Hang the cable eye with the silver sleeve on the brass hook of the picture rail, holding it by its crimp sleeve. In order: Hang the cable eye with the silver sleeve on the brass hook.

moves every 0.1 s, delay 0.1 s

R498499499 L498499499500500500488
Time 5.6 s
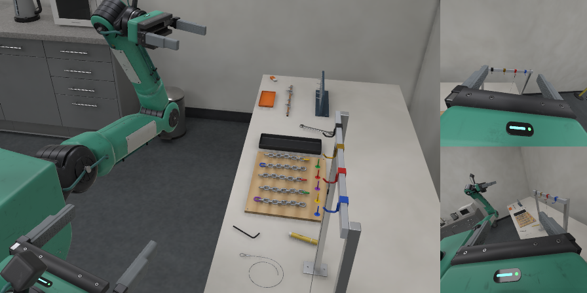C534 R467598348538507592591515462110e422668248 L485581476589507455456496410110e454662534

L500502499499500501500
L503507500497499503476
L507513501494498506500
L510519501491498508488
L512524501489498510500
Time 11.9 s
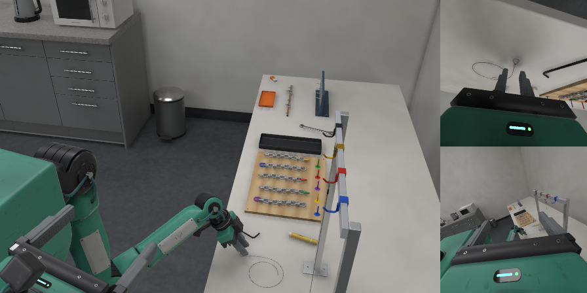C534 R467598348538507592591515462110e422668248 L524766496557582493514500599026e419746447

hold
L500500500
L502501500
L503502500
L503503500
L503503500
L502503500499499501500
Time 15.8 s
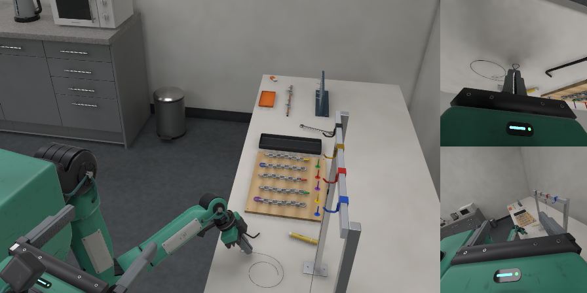C534 R467598348538507592591515462110e422668248 L527766495556582492517498599004e422746449

L502480497505512498500e494499522
L502477495506514498500e490497534
L503473494507516497500e494497531
L503472492507516497500e500497523
L504471491507516497500
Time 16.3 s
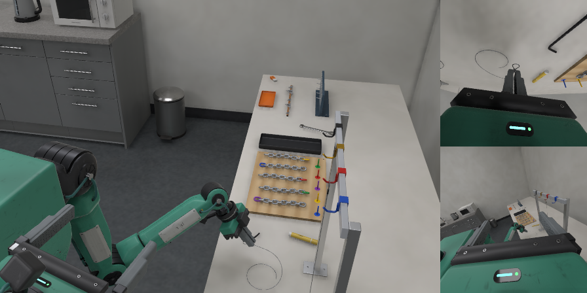C534 R467598348538507592591515462110e422668248 L529753492557581488542484589004e419744462

L504471491507516496500
L503471491508516496500
L503470490508516496500
L503469490507515496500
L503469489507515496500
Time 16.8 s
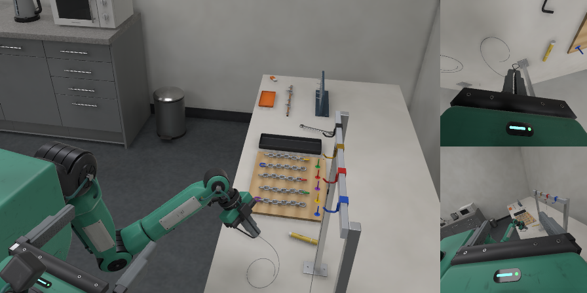C534 R467598348538507592591515462110e422668248 L531737486558580483565468569004e422742473

L503469488508516496500
L503468488508516496500
L503467487508515496500
L503467487507515495500
L503467487508516495500e513485528
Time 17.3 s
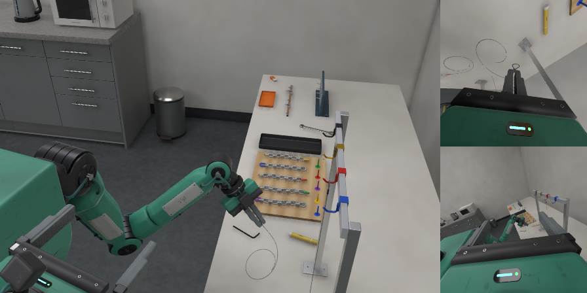C534 R467598348538507592591515462110e422668248 L533720479558578478578453542004e428737484

L503467488508515495500e511479536
L502467487508515495500e514480530
L502466486508515495500
L503466485507515495500
L503466486508515494500
